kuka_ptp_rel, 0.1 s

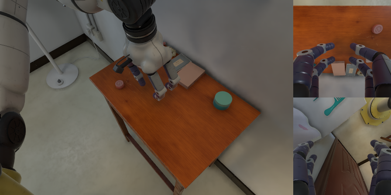R joints 34 135 -15 121 -45 89 102, 344 -647 208, 1 1 -100, 0 100 1, 202, tips 29 -117 235, 29 116 235, -29 116 235, -29 -116 235. L joints 0 113 20 126 -67 86 166, 485 550 84, 9 3 -99, -57 82 -3, 54, tips 30 40 234, 29 -40 234, -29 -40 235, -29 40 235. Torso joints 362. Camera 474 119 652, -3 55 -84, 99 -8 -9

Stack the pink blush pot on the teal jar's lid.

R: PTP_REL {A1 -0.09, A2 0.02, A3 0.10, A4 -0.02, A5 0.03, A6 0.01, A7 0.04}
L: PTP_REL {A1 3.09, A2 -2.78, A3 -1.42, A4 0.76, A5 -0.18, A6 2.84, A7 0.30}
L: GRIP(54.0)
